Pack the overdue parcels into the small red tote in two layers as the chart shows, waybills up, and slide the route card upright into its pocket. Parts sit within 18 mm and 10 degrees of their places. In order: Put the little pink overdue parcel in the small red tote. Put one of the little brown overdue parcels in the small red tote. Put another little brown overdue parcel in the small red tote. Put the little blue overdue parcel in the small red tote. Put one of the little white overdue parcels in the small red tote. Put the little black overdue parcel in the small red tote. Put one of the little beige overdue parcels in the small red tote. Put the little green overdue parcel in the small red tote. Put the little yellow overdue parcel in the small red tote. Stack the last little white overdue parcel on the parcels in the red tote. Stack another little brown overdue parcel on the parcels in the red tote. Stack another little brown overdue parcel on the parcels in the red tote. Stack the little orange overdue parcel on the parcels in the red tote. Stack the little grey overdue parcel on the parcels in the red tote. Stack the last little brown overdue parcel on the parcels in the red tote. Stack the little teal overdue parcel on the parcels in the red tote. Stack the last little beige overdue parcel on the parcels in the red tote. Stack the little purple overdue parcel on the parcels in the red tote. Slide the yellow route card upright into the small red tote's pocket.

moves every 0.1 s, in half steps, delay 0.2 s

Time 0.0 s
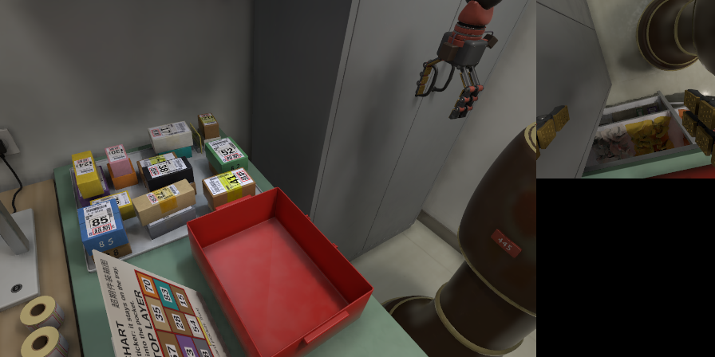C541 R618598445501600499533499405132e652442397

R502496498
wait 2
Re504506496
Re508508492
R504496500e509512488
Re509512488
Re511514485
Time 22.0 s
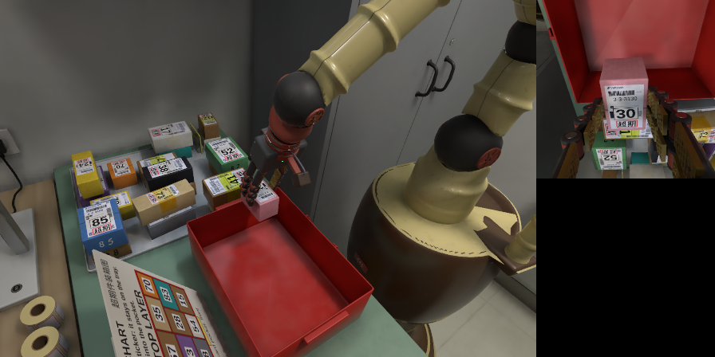C541 R500623382482594529415500447052e593495388

hold
hold
hold
R502508502
R504522502
R502542502502502500500
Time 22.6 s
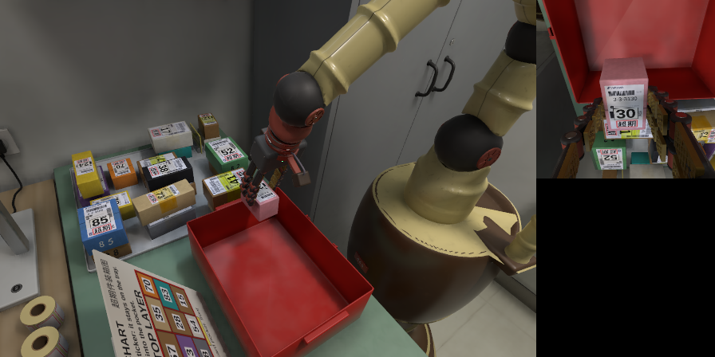C541 R500623382482594529415500447052e592495388

R502554502
R502564502500500500500
R502566502
R502566502
R502564502
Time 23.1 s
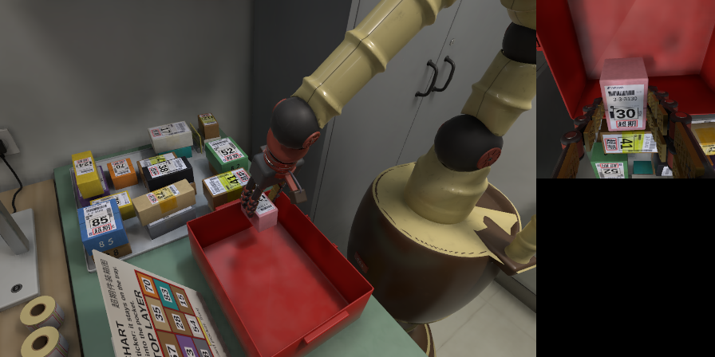C541 R500634382483594530415501448052e586498386

R502558502
R500550504
R500538504
R500528504498500502515
R500514504500500502505
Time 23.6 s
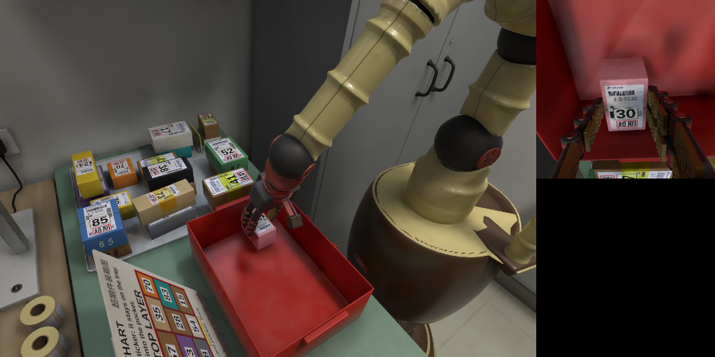C541 R500652383483594530415501448052e575506383

hold
hold
hold
hold
hold
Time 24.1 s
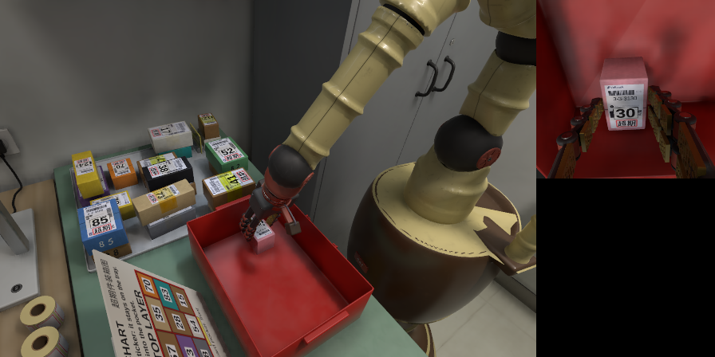C541 R500655383482594530415501448057e574507382

hold
hold
hold
R500498502
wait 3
R504478498498500498500
R508454494494500496500
R506428494486500493500
R506416498477500487500
R502408500471500481500
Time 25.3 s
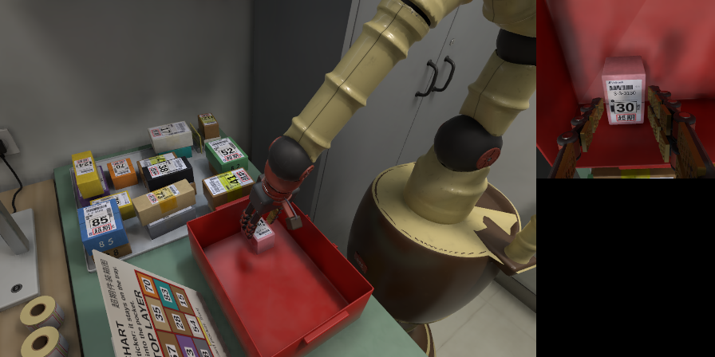C541 R500649382484595528415501447057e576505383

R498408506467498477540
R485420531471488479500
R475440559477478485500
R466468586488470491500
R458488600496466494500
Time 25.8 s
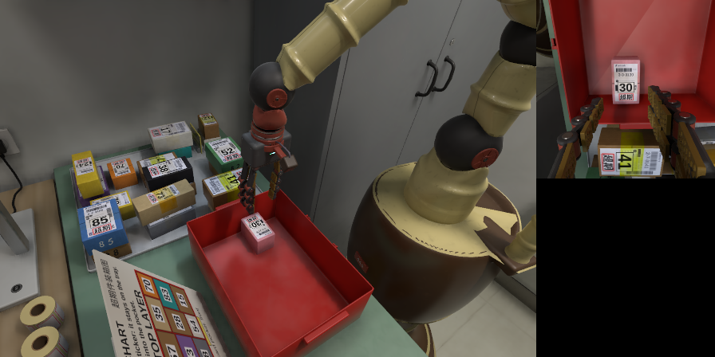C541 R499629385498600504418500443057e583495391

R457502606500464498500
R457504608502462500500
R459502608502462500500
R459502606502462500500
R457502606502462500500
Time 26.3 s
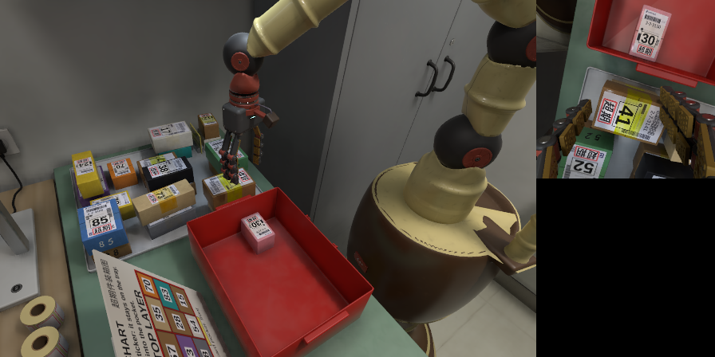C541 R488627410502600498440500420090e574498399

R457502606502462500500
R457502604502464500500
R459504604504464500500
R459502604504462500500
R459500604502462500500
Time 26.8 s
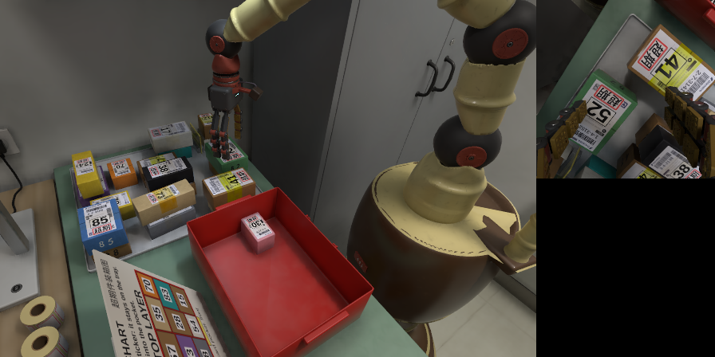C541 R477628437503600498469499405097e562503410

R459502604502464500500
R459502602502464500500
R459502602502462500500
R457500602504462500500
R459502602504464500500
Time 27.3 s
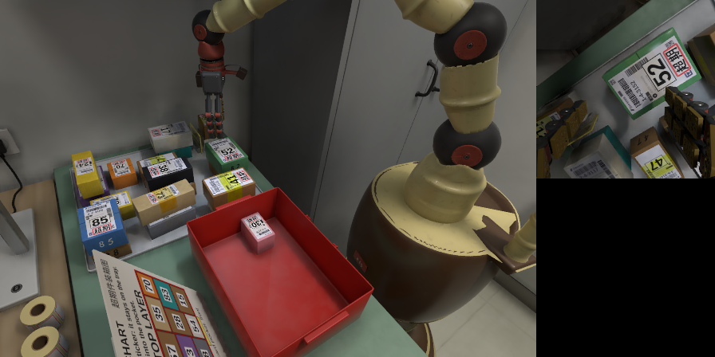C541 R466630464505600499502499400097e550513423

R460502600502464500500
R464502592502468502500
R467500578502472502500
R477498557504480502500
R486498539504486500500
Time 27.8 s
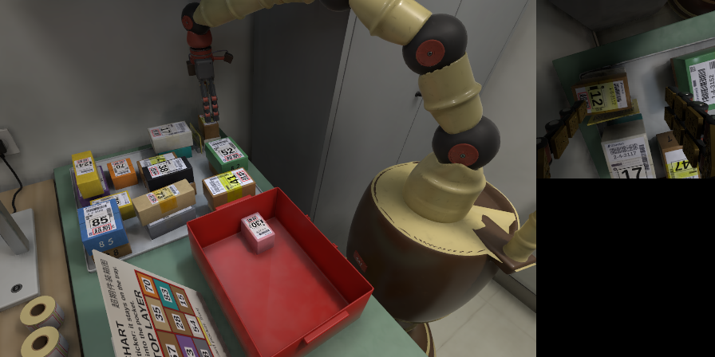C541 R455631489505600501533499405097e539527437

R495496518502492502500
hold
hold
hold
hold
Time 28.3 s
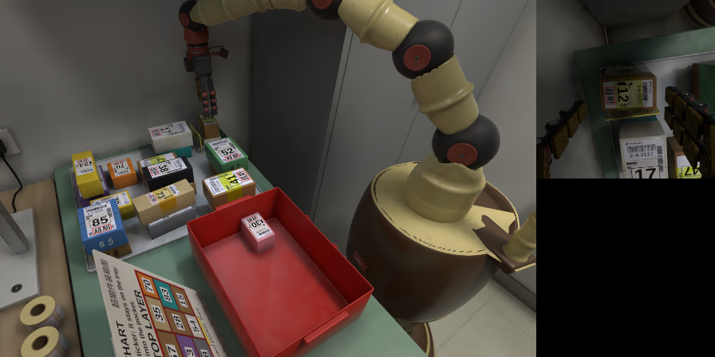C541 R452631496505600502541500409097e535533442

hold
hold
R504494496
hold
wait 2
R504514498
